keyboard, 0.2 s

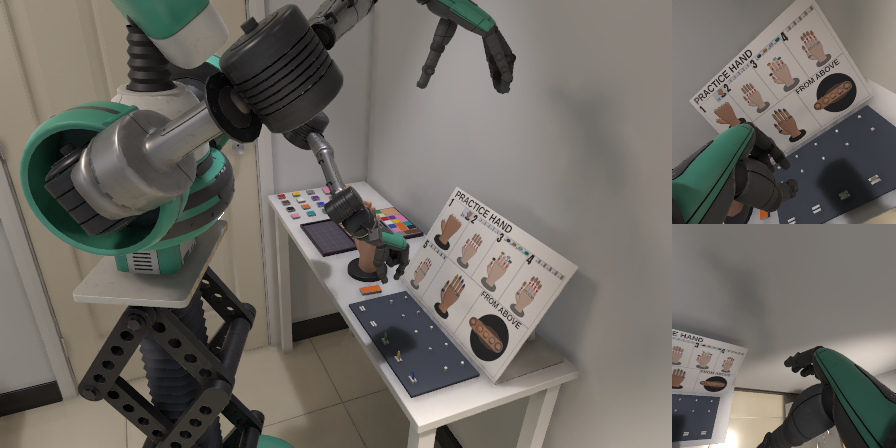R 196 161 777, 0 100 0, 100 0 -5, 96, tips 15 -12 123, 21 106 124, 4 106 125, -13 107 122, -28 104 102. L 130 621 921, 4 100 1, -91 4 -40, 6, tips 15 -32 124, 15 -62 125, 7 -44 74, -10 -40 66, -21 -39 59. Base. Camera 792, 1 47 88, 100 -1 0

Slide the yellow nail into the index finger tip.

L> d6 f28 s36 e1 j1 x1
